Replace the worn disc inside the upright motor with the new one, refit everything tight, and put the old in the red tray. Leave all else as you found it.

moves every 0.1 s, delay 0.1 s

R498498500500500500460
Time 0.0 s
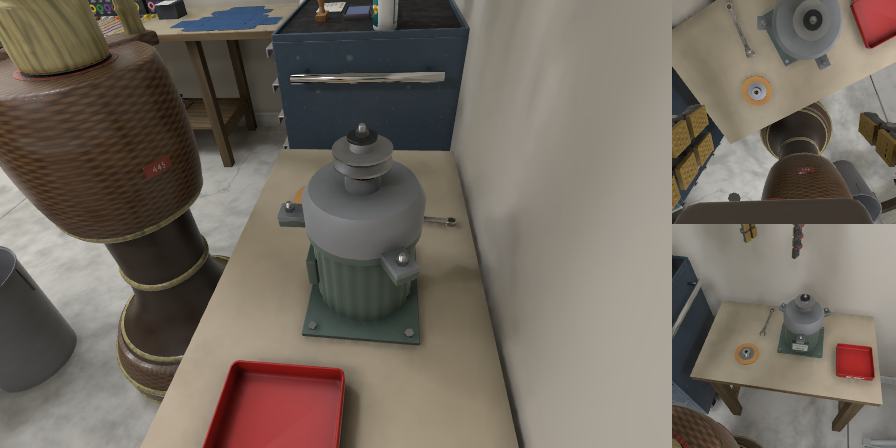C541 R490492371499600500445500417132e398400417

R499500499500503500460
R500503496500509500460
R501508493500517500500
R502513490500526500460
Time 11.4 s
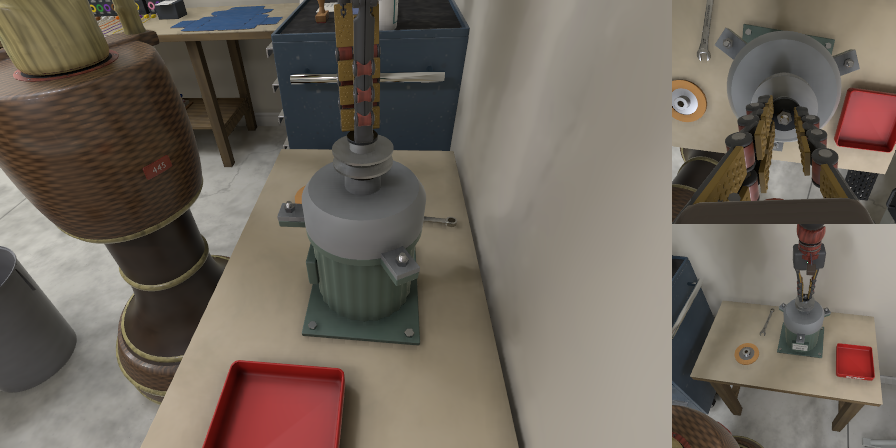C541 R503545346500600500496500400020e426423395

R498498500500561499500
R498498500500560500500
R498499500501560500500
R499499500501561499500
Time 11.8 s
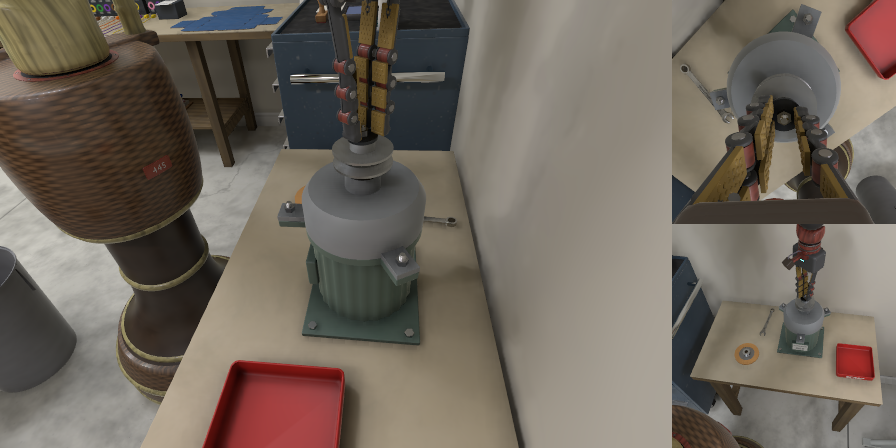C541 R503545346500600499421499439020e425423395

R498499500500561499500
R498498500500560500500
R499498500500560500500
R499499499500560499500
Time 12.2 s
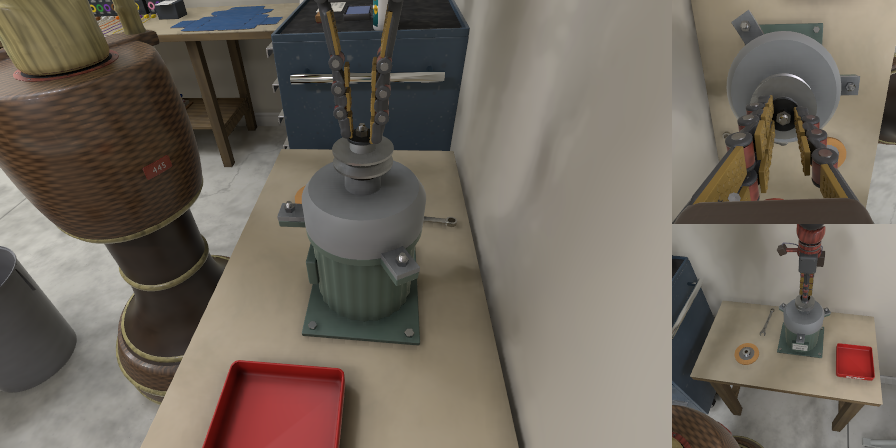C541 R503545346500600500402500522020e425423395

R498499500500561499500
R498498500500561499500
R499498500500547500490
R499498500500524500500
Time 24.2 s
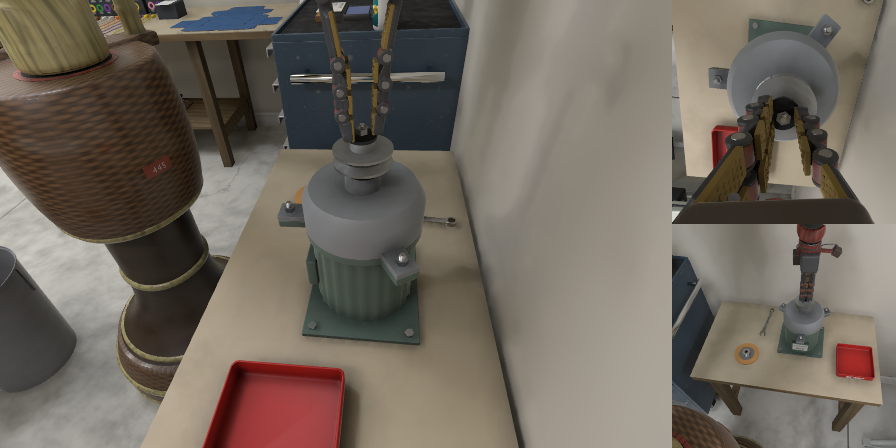C541 R503545346500600500600500492020e425422395

R499498500500561499500
R498498500500560500500
R499498500500560500500
R499498499500561500500
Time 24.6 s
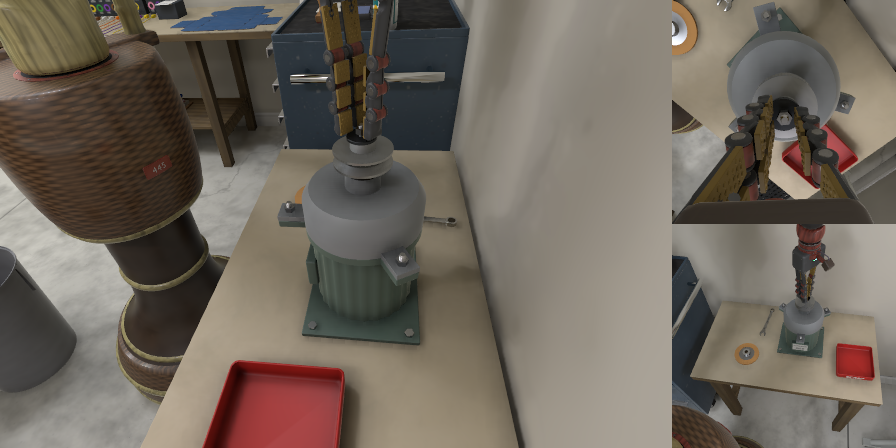C541 R503545346500600500558500418020e425422395

R499498499501561499500
R498498500501560499500
R498499500500560500500
R498498500500560500500
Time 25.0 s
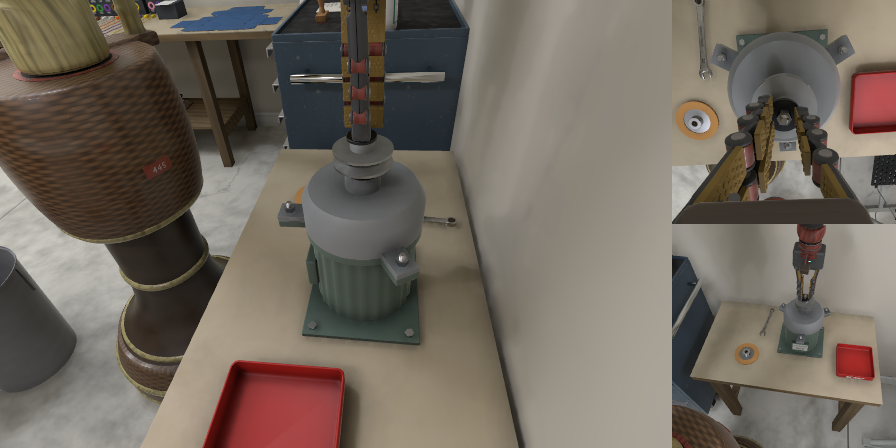C541 R503545346500600500474500403020e425422395

R499498500500561499500
R498498500500561499500
R498498500501560500500
R498498500501560500500
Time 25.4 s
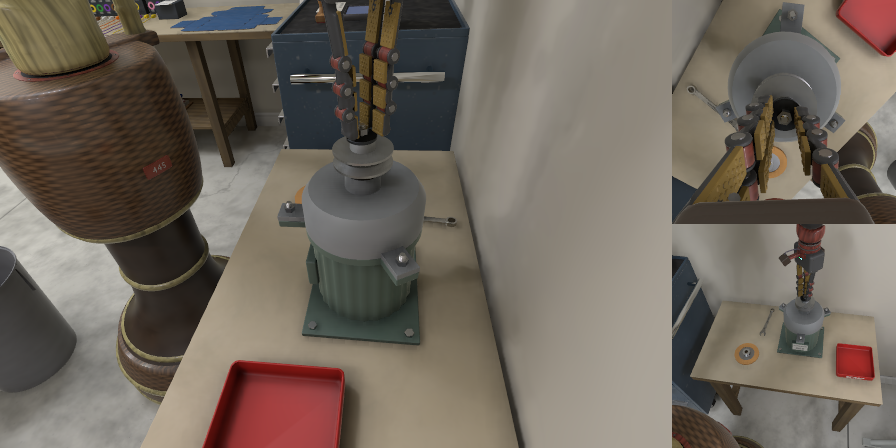C541 R503545346500600500409500458020e425422395

R499499499500560500500
R499499500500561499500
R499498500500561499500
R498498500500560499500
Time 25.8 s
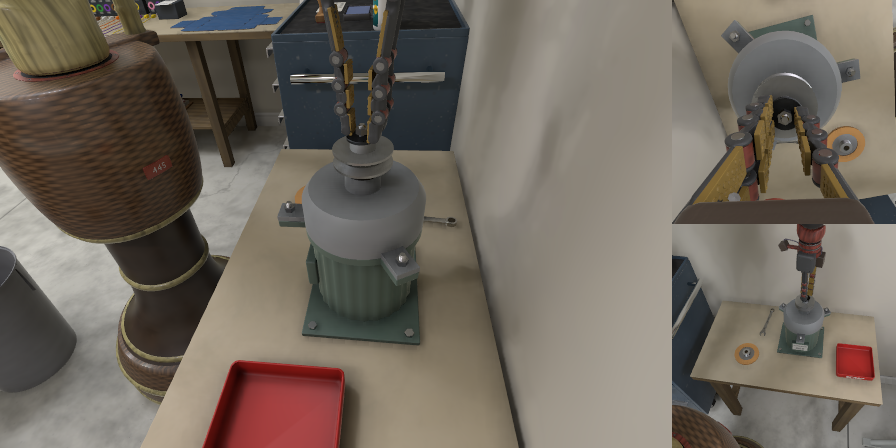C541 R503545346500600500409500542020e425423395

R498498500500560500500
R498498500500557500489
R499498499500536500500
R499499500500514499500
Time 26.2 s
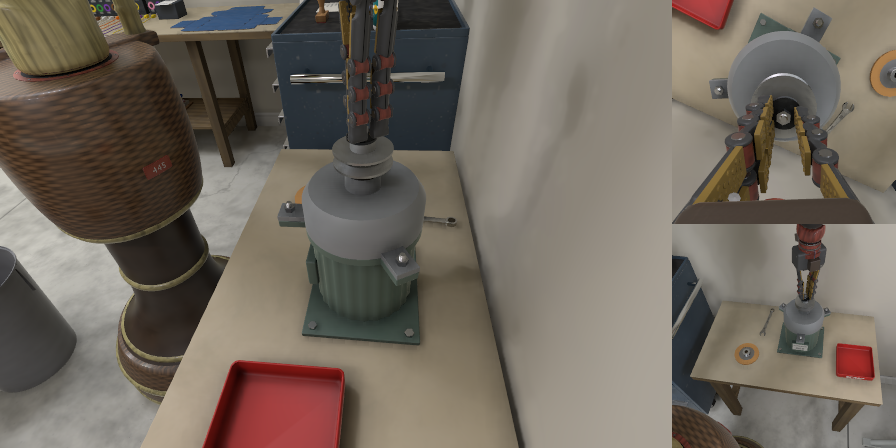C541 R503544346500600500469500595020e425422395

R498499500
R498498500
hold
hold
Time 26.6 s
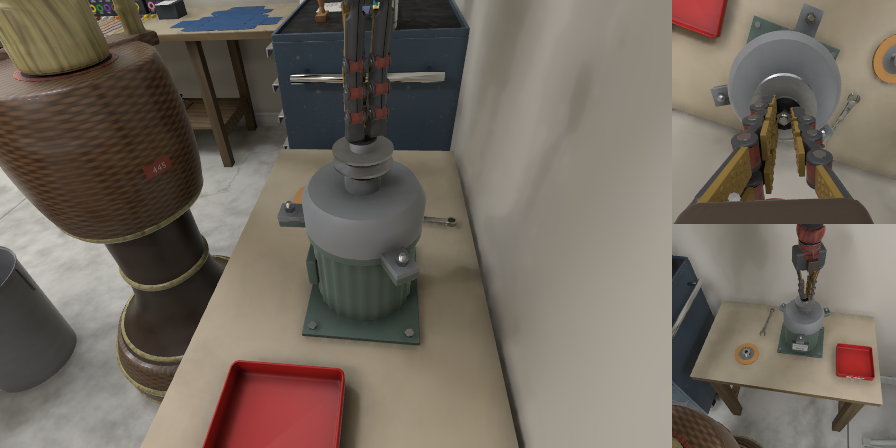C541 R503545346500600500474500597012e425422395

hold
R499498500500500500497
R499498500500500500497
R499498500500496500500
R499498499500476500500
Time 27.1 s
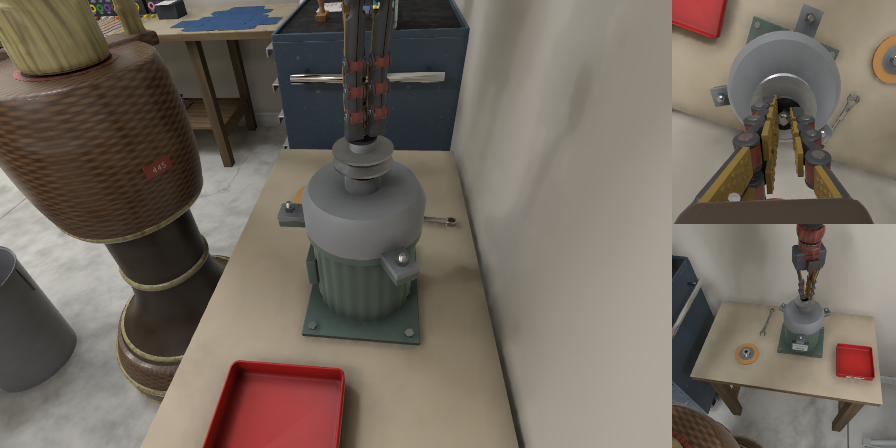C541 R503545346500600500474500597011e425422395

R499498499500454500500
R499498499500442500500
R499498500500439500500
R499498500500439500500
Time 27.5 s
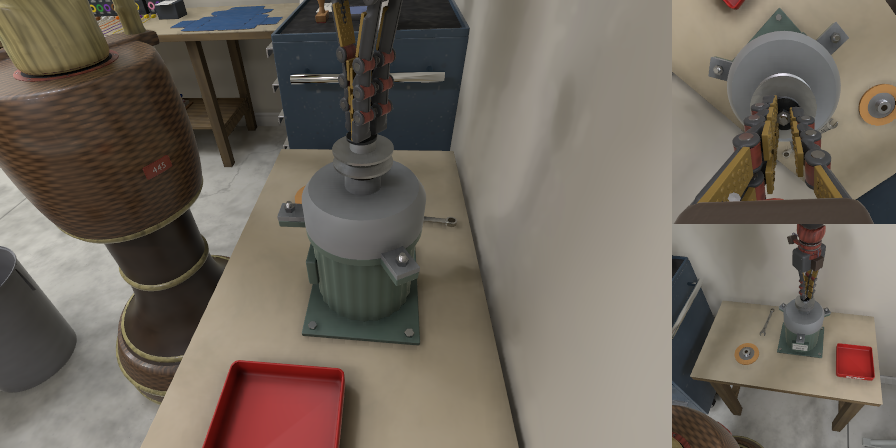C541 R503545346500600500428500569011e425423395

R499498500500439500500
R499498500500439500500
R499498500500440500500
R499498500500440500500
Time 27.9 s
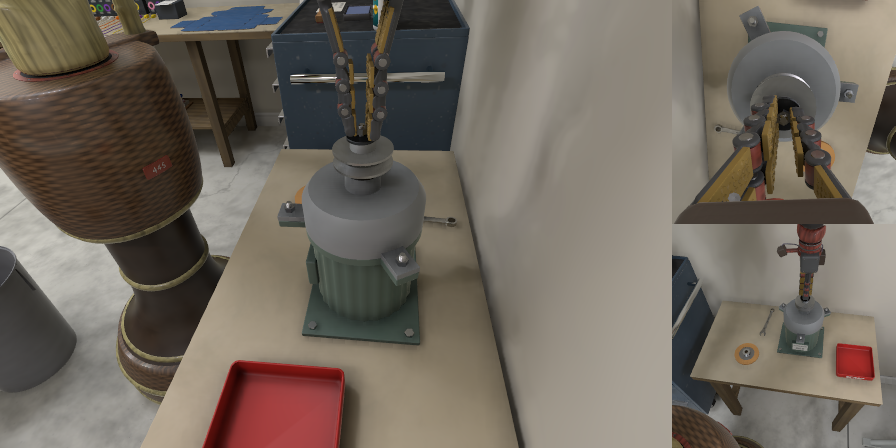C541 R503545346500600500401500488011e425422395

R499498500500440500500
R499498500500439500500
R499498500499439500500
R499498500499440500500
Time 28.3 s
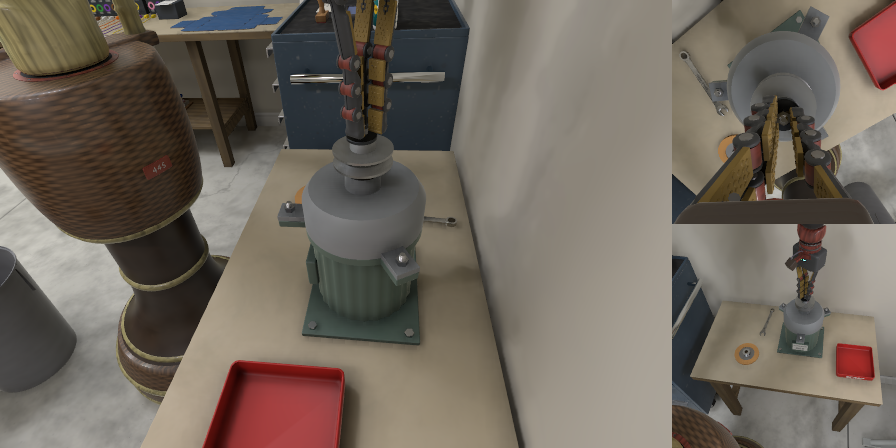C541 R503544346500600500455500411011e425422395

R499498500500440500500
R499498500500440500500
R499498501500439500500
R499498501500439500500
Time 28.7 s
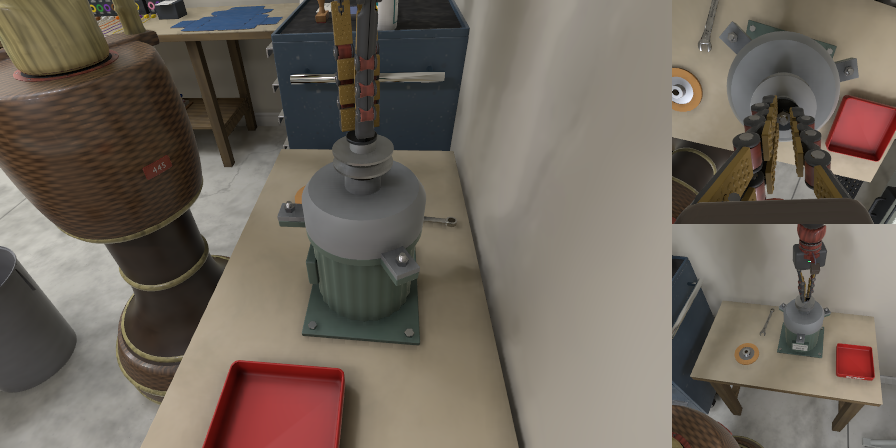C541 R503544346500600500528500404011e425422395

R498498501500440500500
R498498500499440500500
R498498500499439500500
R498498500500439500500
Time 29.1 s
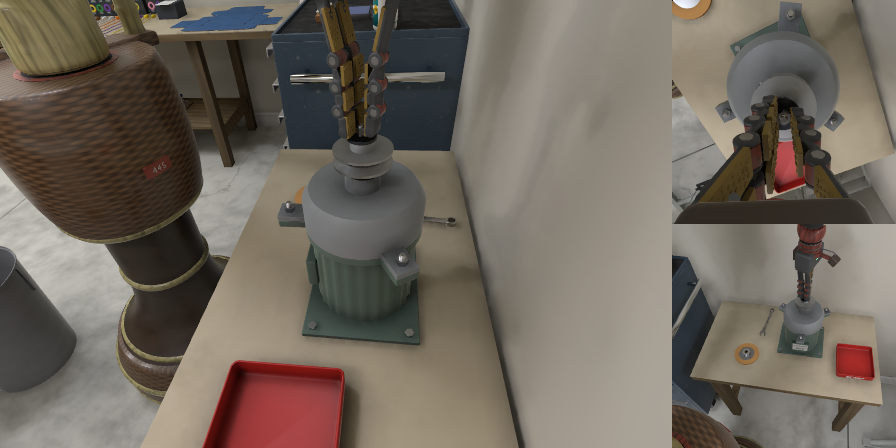C541 R503544346500600500592500460011e425422395

R498498500500440500500
R498498500499440500500
R498498500499443500500
R498498500500463501500
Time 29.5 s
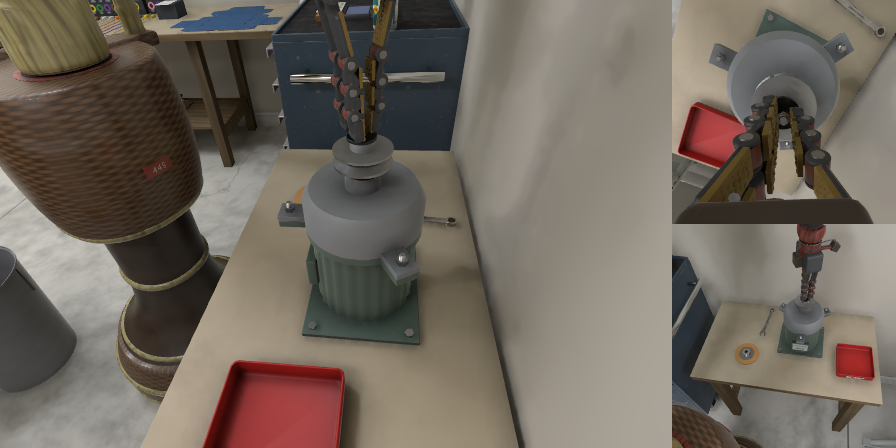C541 R503544346500600500589500545011e425422395

hold
R498498500500498500500
hold
hold
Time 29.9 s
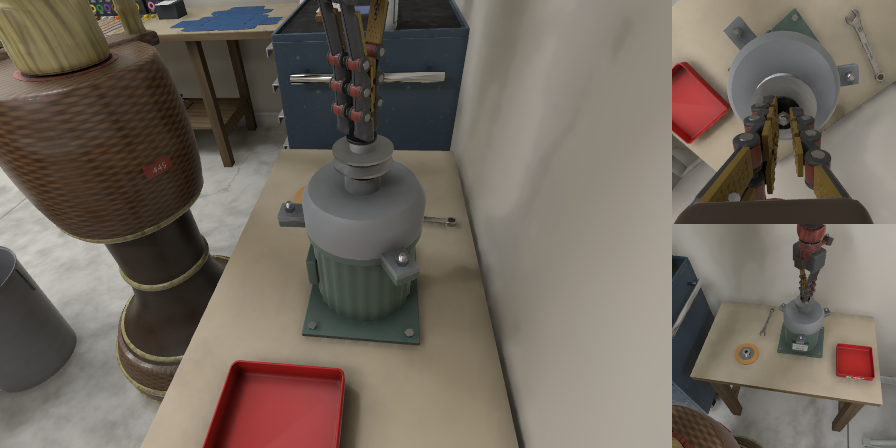C541 R503544346500600500570500571011e425422395

R498498500500500500509
hold
hold
hold
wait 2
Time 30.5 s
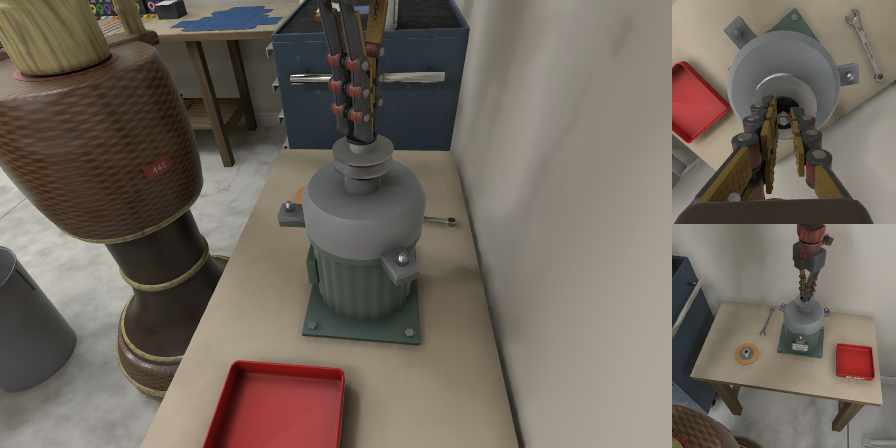C541 R503544346500600500570500571015e425422395

hold
hold
R499498499500504500500
R499498499500524500500
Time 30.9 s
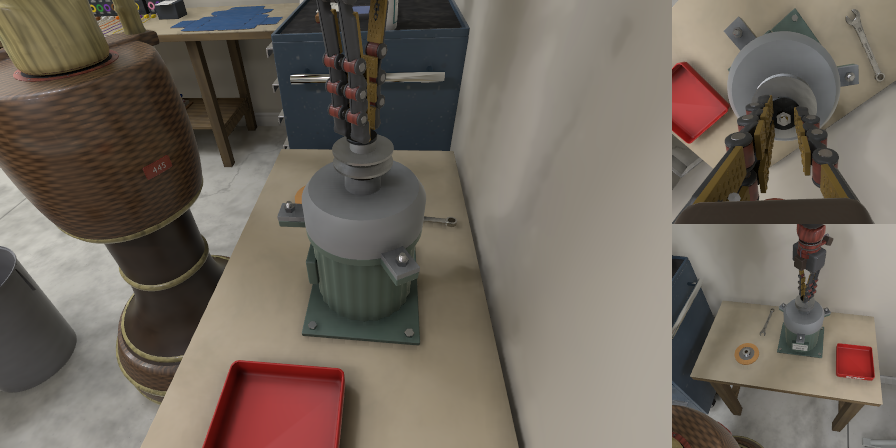C541 R503544346500600500570500571020e425422395

R499498500500546500500
R498499500500557499500
R498498500500559499500
R498498500500559500500
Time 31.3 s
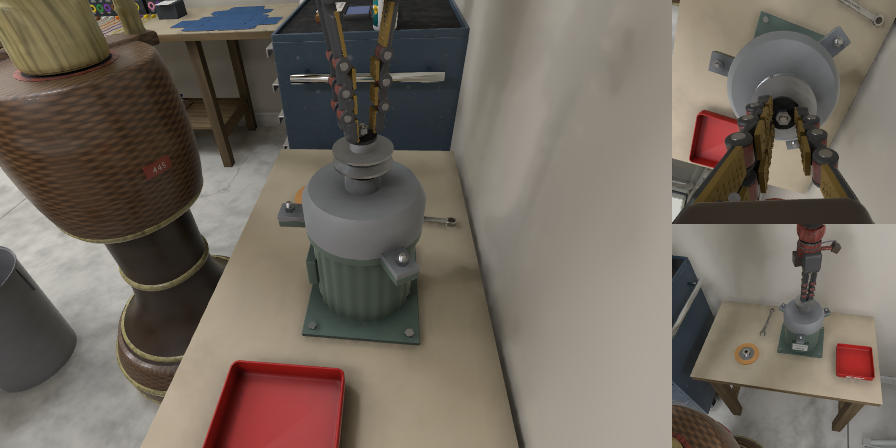C541 R503544346500600500599500514020e425422395

R499498500500559500500
R499499500500559500500
R499499499500560499500
R498498499500560499500
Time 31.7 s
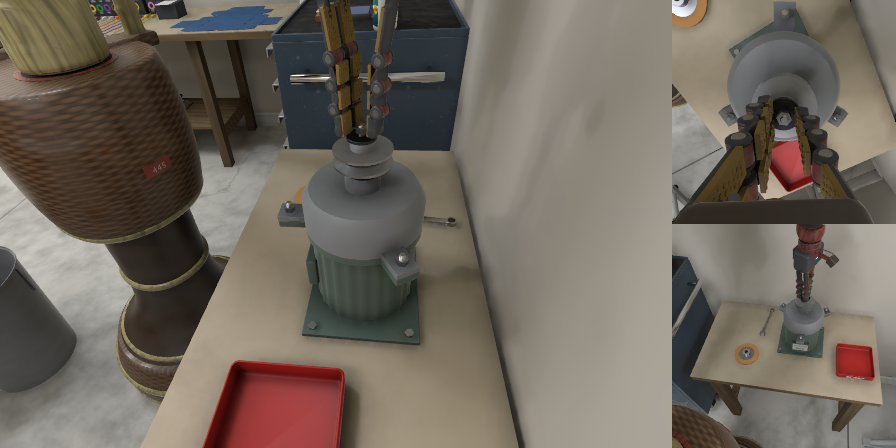C541 R503544346500600500576500435020e425422395

R498498500501559499500
R498498500501559500500
R499498500500559500500
R499498500500559500500
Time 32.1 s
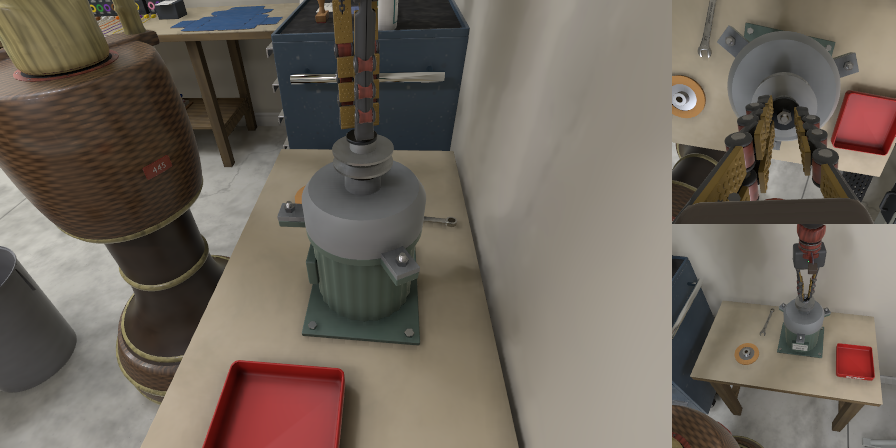C541 R503544346500600500500500400020e425422395

R498498500500560499500
R498498500500560499500
R498498500501559499500
R499499500501559500500
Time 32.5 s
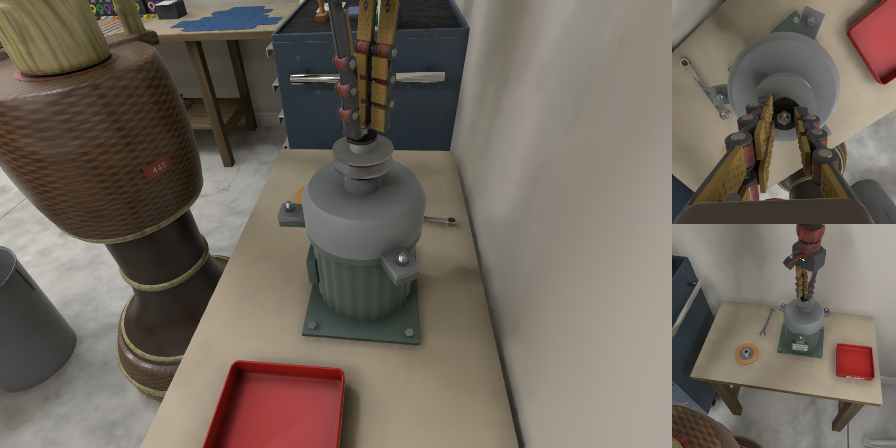C541 R503544346500600500418500443020e425422395

R499499499500559500500
R499498500500559500500
R498498500500560499500
R498498500500560499500
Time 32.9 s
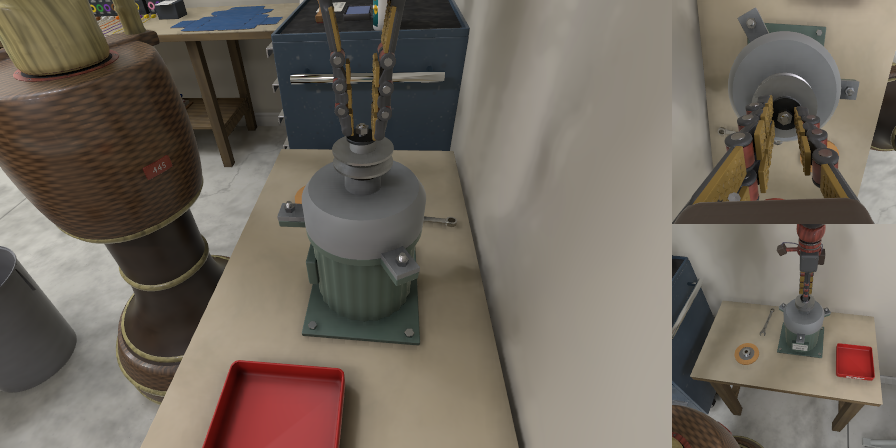C541 R503544346500600500401500514020e425422395

R498498500500555499489
R499498500500535500500
R499499500500514500500
hold
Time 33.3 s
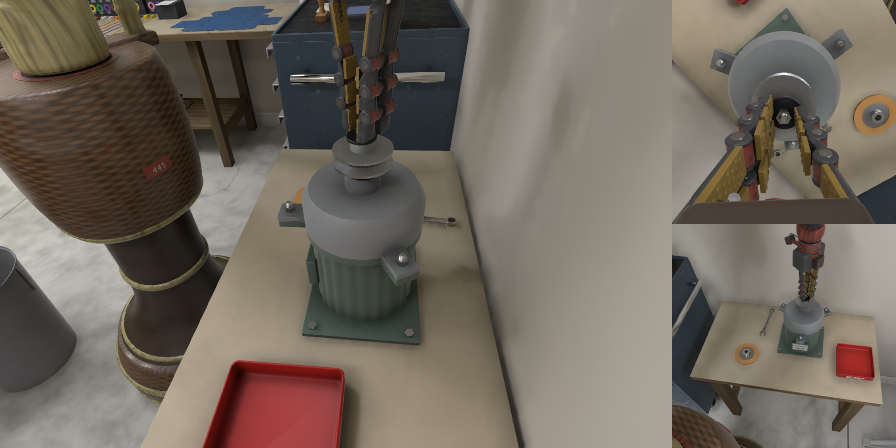C541 R503544346500600500429500570020e425422395

hold
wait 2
R498498499
hold
hold
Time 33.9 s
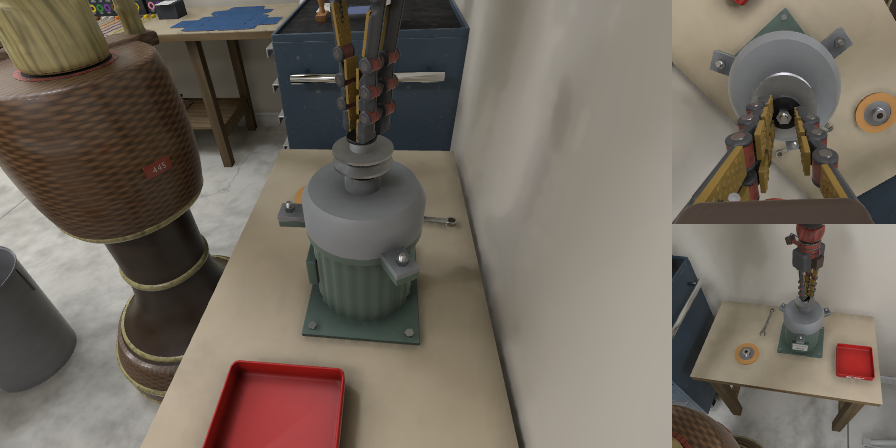C541 R503544346500600499429500570015e425422395

hold
hold
R499498499500496499497
R499498499500476500497
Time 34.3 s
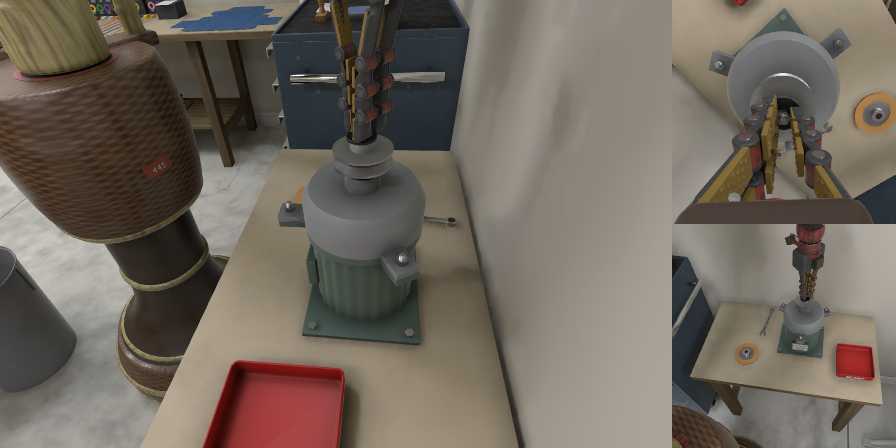C541 R503544346499600500429500570012e425422395

R499498499500455500500
R499498499500443500500
R500498499500440500500
R500498500500440500500
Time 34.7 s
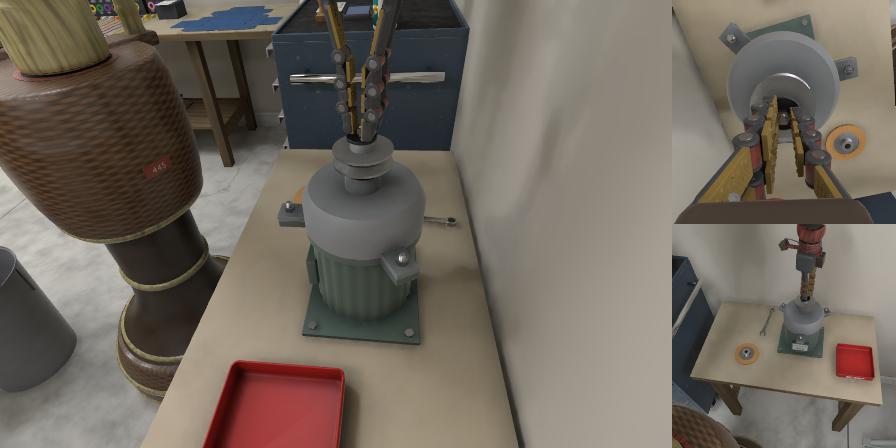C541 R503544346499600500403499525012e425422395

R500498500500441499500
R500498500500441499500
R500498500500440500500
R500498500500440500500
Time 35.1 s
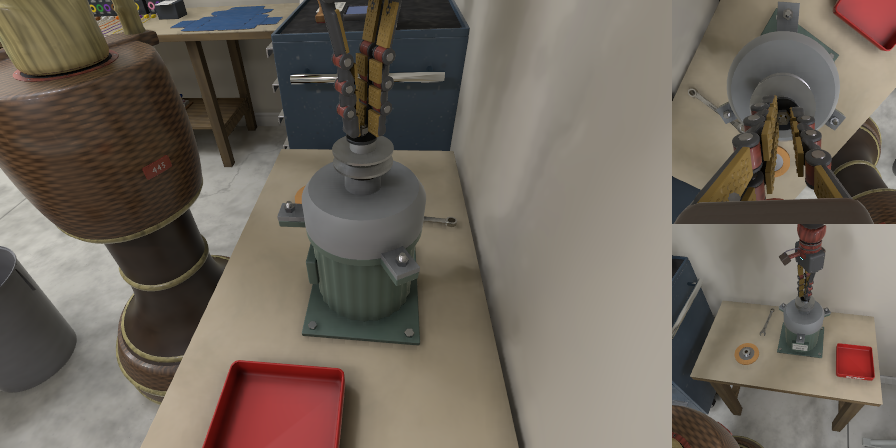C541 R503544346500600500418500443012e425422395

R499497501500440500500
R499497501500440499500
R499497501500440500500
R499497501500441500500
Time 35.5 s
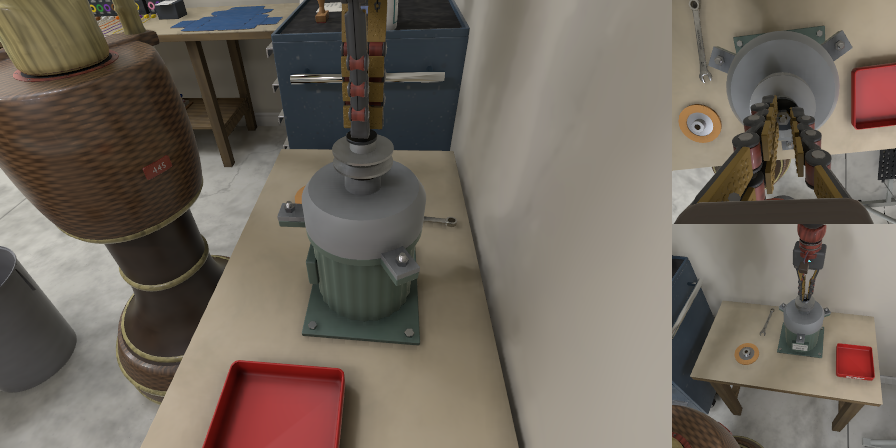C541 R503544345500600500501500400012e425422395

R499497501500441500500
R498497501500441500500
R498497501500441500500
R498497501500441500500
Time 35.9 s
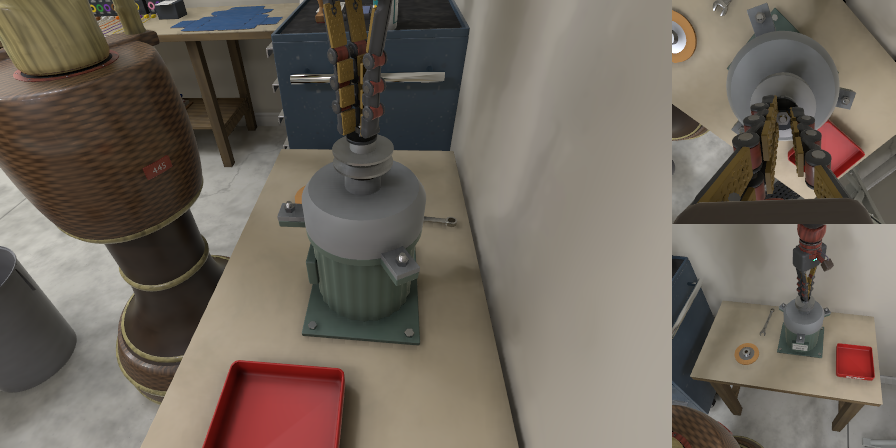C541 R503544345500600500569500427012e425422395

R498497501500440500500
R498497501500440500500
R498497500500441500500
R498497500500441500500
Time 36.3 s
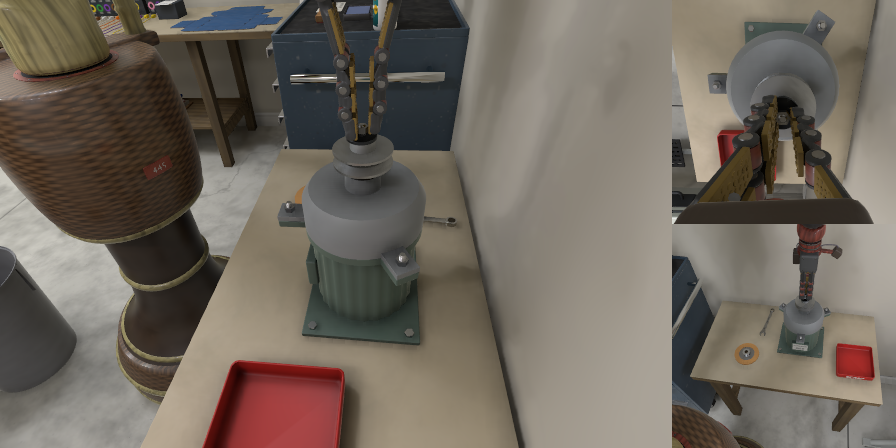C541 R503544346500600500600500505012e425422395

R498498500500444500500
R498497500500464500500
R498496499
R498496499500498500500
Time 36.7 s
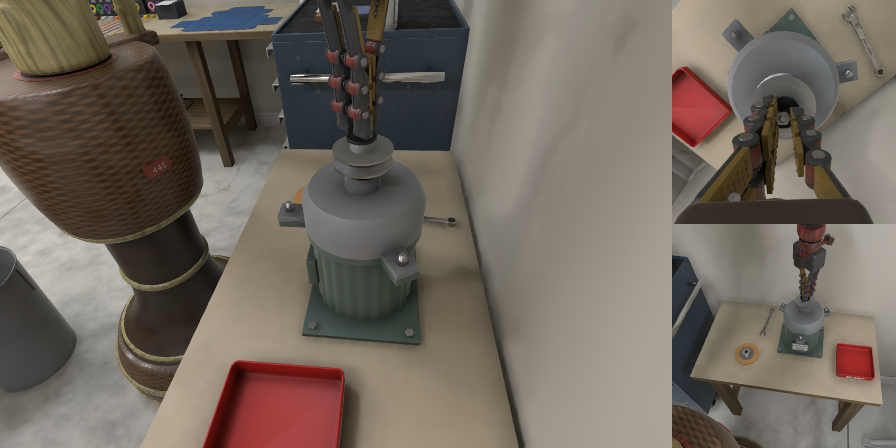C541 R503544346500600500572500570012e425422395

hold
R498498500
hold
R498497500
R497491499500501500500
R494485498500502500500
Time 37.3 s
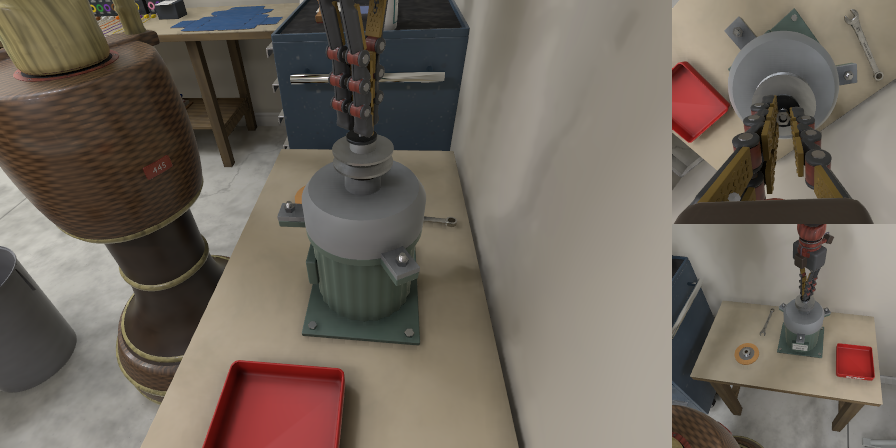C541 R503543346500600500570500571012e425422395

R483486495500507500500
R472494492500513500500
R459507487500522500500
R452518483500529500500
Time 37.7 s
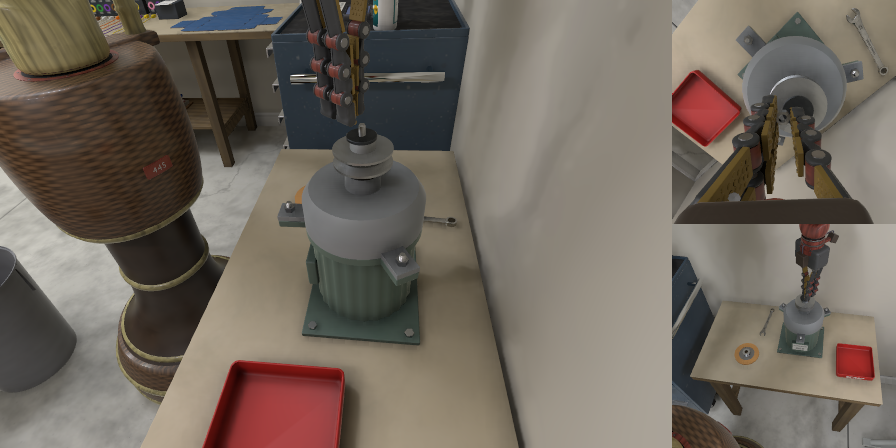C541 R497539344500600500577500564012e420418396

R453533484500532500500
R460544487500532500500
R468553490500531500500
R473557491500530500500
